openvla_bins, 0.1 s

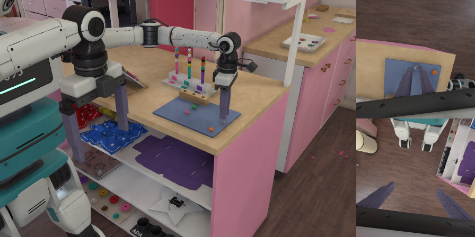R -169 47 749, 1 85 52, 55 -44 71, 128. L 164 -19 1195, 1 85 52, -37 49 -79, 21. Base. Camera 665, -1 -85 -52

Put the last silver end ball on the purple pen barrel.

128 128 128 128 128 128 255 128 128 128 128 128 128 42 128 128 128
